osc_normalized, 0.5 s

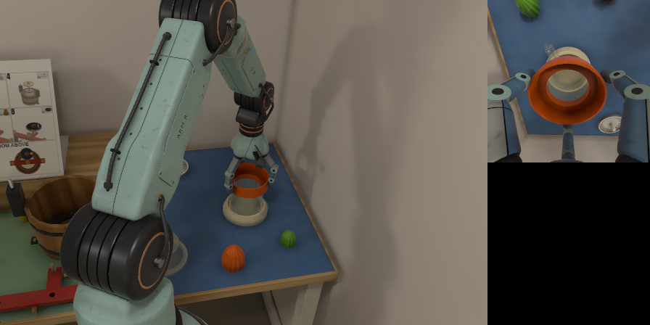R 406 -311 117, 0 0 -100, 47 88 0, 109, tips 0 -65 147, 54 30 147, -54 29 147. Base. Camera -492 -40 879, 77 -22 -60, -23 -97 6

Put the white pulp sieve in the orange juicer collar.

[0.001, -0.001, 0.164, 0.000, 0.000, 0.000, -0.75, 0.000, -0.031, 0.000, 0.050, 0.032, -0.001, -0.048, 0.033, 0.000, 0.000, 0.000, 0.000]
